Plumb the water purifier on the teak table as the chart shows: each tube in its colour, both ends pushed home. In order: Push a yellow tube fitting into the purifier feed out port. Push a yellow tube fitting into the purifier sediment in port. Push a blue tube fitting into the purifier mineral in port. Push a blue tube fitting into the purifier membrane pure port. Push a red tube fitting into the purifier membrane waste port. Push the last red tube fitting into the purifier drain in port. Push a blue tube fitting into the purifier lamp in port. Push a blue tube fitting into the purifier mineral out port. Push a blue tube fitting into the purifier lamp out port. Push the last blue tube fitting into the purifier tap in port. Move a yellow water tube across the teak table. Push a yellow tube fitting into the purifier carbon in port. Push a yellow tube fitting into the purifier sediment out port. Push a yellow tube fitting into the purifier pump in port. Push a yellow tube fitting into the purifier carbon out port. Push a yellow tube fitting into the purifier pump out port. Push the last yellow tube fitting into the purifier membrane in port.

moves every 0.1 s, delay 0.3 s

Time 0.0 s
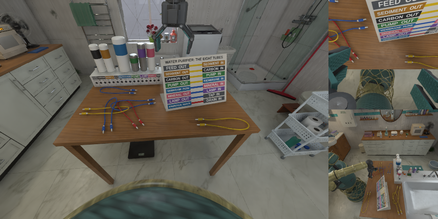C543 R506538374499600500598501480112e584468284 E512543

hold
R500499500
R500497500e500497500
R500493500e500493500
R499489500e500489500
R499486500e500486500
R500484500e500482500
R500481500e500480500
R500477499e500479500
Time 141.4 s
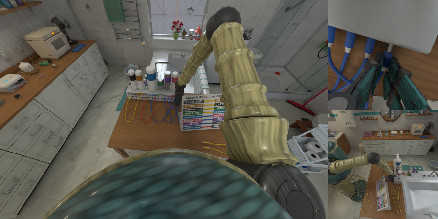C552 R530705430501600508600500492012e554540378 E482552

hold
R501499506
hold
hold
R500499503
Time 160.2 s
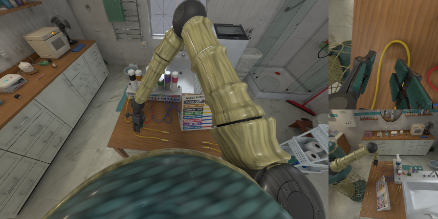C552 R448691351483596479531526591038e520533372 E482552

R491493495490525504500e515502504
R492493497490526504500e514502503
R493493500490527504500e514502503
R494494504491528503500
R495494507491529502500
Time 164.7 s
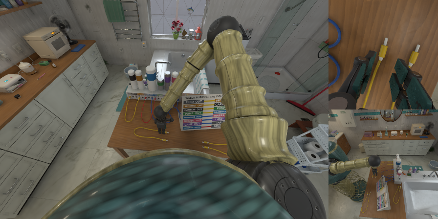C552 R495702355504600499482500402038e556545379 E482552

R501519501
R500513500
R500507499
hold
R500501500500499500490
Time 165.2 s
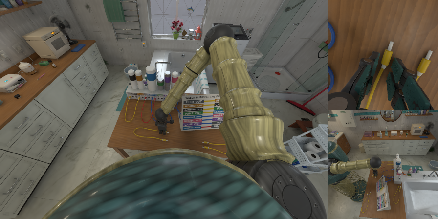C552 R496712356503600499484500401026e555553380 E482552

R500501500500499500475
hold
hold
hold
hold
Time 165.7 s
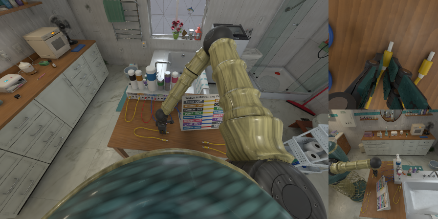C552 R496712356503600499485500401013e555553381 E482552

R499489500
R497477502
R489466509
R478462519e493469492
R464471530500497499500e484480495
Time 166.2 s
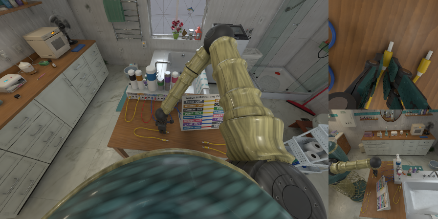C552 R495707357503600500485500401012e555549380 E482552

R455486537500492499500e477496500
R449494538500484500500
R448497537501478501500
R448498537501474501500
R448499536501472501500
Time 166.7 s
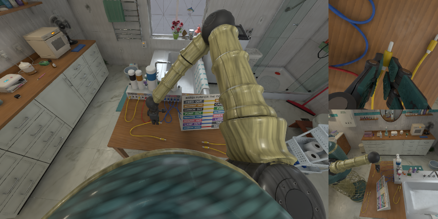C552 R476695372504600499498499400012e546542378 E482552

R447499536501470501500
R447500536501470501500
R447500537501469501500
R450499538501467501500
R452499541501466501500
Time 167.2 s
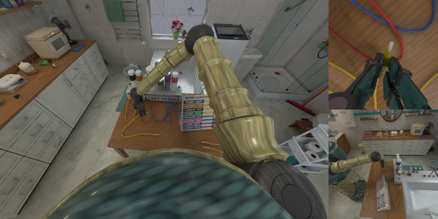C552 R446695392503600500549499413012e532555379 E482552

R456499544501465501500
R466498546501464500500
R476499547501465500500
R486509544501471501500
R494520540502479500500
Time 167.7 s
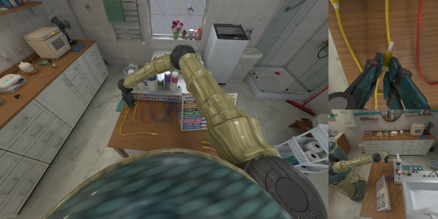C552 R422694414501600500592499460012e517573378 E482552

R499524529502488500500
R501521517
R501512507
hold
hold
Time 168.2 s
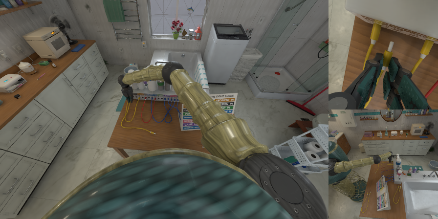C552 R418702432500600500600500492012e509590374 E482552

hold
hold
hold
hold
hold
